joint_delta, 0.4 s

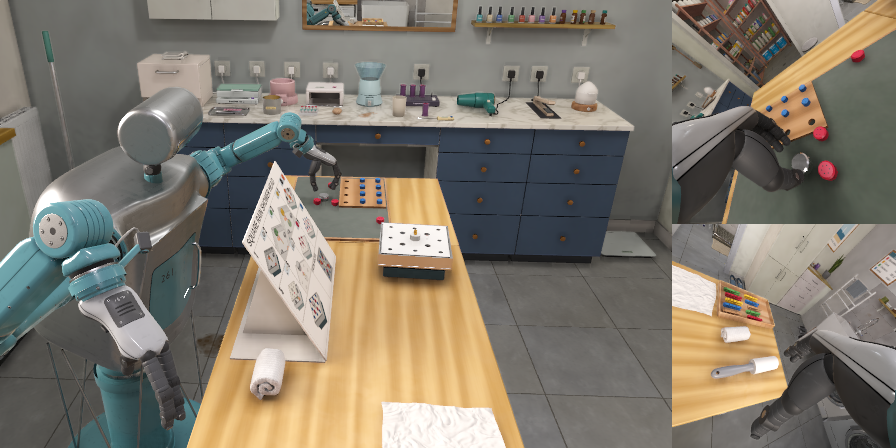R joints 143 84 -80 95 -106 105 -148, 466 -553 1072, 0 0 -100, 87 -50 0, 96, tips 15 -12 123, 21 106 124, 4 106 125. L joints 145 121 -100 121 64 -88 30, 365 590 884, 0 0 -100, -82 -58 0, 41, tips 15 -19 124, 21 -74 125, 4 -74 125. Torso joints 136. Base. Camera 836 -1047 1588, -23 87 -44, 97 26 1

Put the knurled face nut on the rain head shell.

L493510487513491514511499t500500500i500500500m500500500 B500500500
